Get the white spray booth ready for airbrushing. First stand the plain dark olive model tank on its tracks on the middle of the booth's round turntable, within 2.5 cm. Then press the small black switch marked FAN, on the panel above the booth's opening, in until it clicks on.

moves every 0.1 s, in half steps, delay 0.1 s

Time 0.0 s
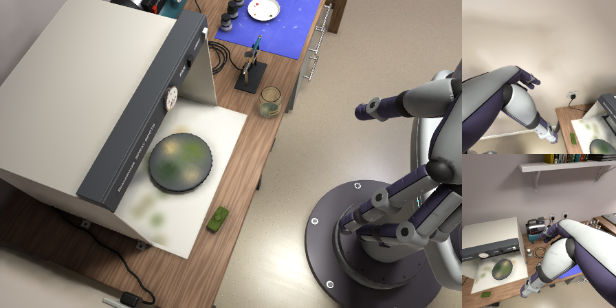C565 R534584384460582460438508578105t516488636i528615637m506616638r482616634 L531584285449586511519499598106t517512636i528385637m506384638r482384634

hold
Lm500501500
Lm500519500r501510502
Lm500542495r504541499
Lm500565476r506569479
Li500501500m500560461r505570459
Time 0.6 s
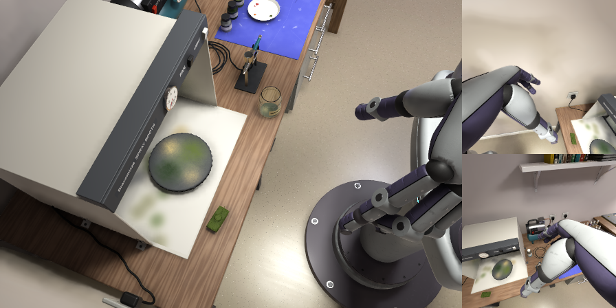C565 R534584384460582460438508578105t516488636i528615637m505616638r482616634 L531584285449586511519499598090t517512636i528385637m505426633r486423633

Lr503543463
Lr501517478
Lm500504494r500505490
Li500501500r500504491
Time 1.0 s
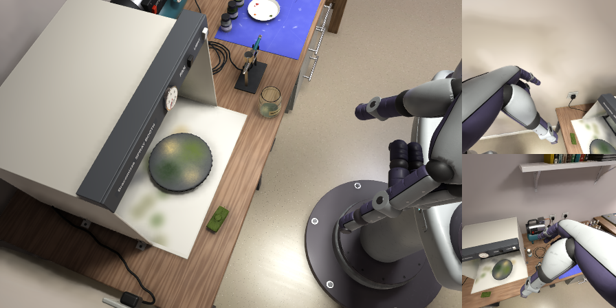C565 R534584384460582460438508578105t516488636i528615637m505616638r482616634 L531584285449586511519499598071t517512636i528386637m506463600r489466596

L495512503t500494501i499509501
L489532508497504499500t500489501i499514501r500501496
L482552514494510497500t500487501i499514501
L478566518488518495500t500488500i499512500
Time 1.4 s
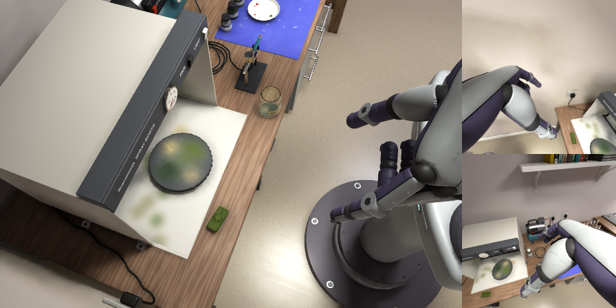C565 R535584384460582460438508578105t516488636i528615637m505616638r482616634 L528590287451586511523501597054t517502637i527399638m506464599r489469589

L476568519484526495500t500489500i499511500
L477564517483528493500t500488500i499510500
L477562517482530492500t500498500i500501500
L477562517482530492500t500489500i499510499m500501497r500501497
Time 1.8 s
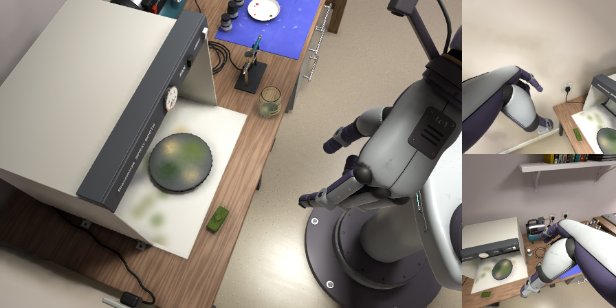C565 R534584384460582460438508578105t516488636i528615637m506616638r482616634 L524604290456589509540510591037t517490637i526410639m505464599r489469589

L479560516482530492500t500499500i500503500m500500499r500500499
L477560517480530492500t500497500m500500501
L479558516481528494500t500496500i500505500m500500501r500500501
L479560516483528493500t500498500i500499500m500500501r500500501
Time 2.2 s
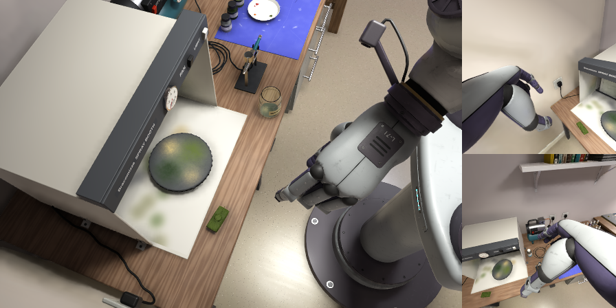C565 R534584384460582460438508578105t516488636i528615637m505616638r482616634 L519617294463593505560520578032t517487637i526414638m505464598r489469587

L477562517483530493500
L477560517483530493500
L477560517482530492500
L476562515480530492500
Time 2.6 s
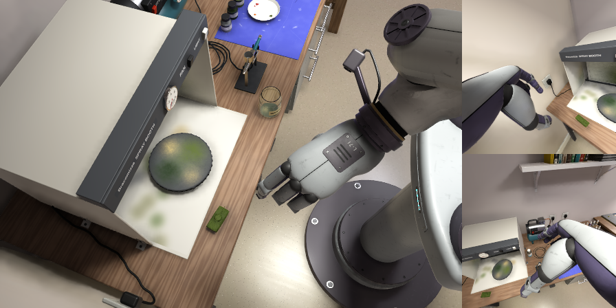C565 R534584384460582460438508578105t516488636i528615637m506616638r482616634 L514632298470595499578526557030t517485637i526413638m505464599r489469588

L476560515481528494500
L478560514483528493500
L478560514483530493500
L476562515481530494500
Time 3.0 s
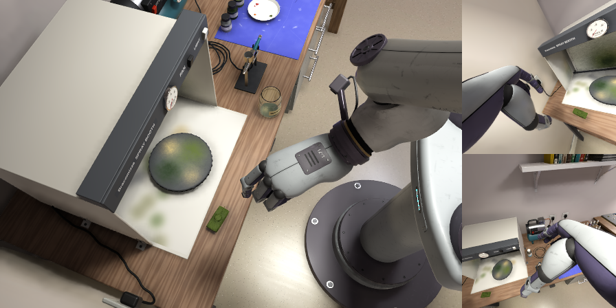C565 R534584384460582460438508578105t516488636i528615637m505616638r482616634 L510644300473596492589528537030t517485637i526413638m505464599r489469588

L476562515480530492500
L478560514482528492500
L477560512483528493500
L475562513483530493500
